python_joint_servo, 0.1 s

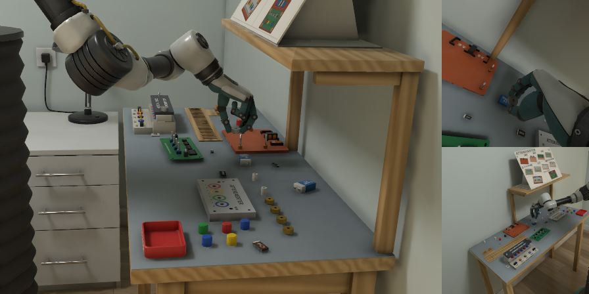R joints -7 41 94 1 -73 77, 374 -555 90, 2 -5 -100, 39 -92 6, 17, tips 15 29 125, 24 60 126, 6 62 125, -10 43 56, -22 42 51. Torso joints 448. Base. Camera -916 -978 474, 90 32 -31, 35 -94 4
arm.servo_j([-0.125, 0.709, 1.636, 0.018, -1.281, 1.340])
arm.gripper.move(0.017)
arm.move_thumb(0.015, 0.029, 0.125)
arm.move_index(0.024, 0.060, 0.126)
arm.move_middle(0.006, 0.062, 0.125)
arm.move_ring(-0.010, 0.043, 0.056)
arm.move_little(-0.022, 0.042, 0.051)
torso.move(0.448)
base.move(0.000, 0.000, 0.000)

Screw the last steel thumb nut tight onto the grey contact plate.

arm.servo_j([-0.124, 0.662, 1.740, 0.040, -1.236, 1.112])
arm.gripper.move(0.002)
arm.move_thumb(0.017, 0.043, 0.121)
arm.move_index(0.023, 0.052, 0.124)
arm.move_middle(0.006, 0.056, 0.123)
arm.move_ring(-0.010, 0.042, 0.056)
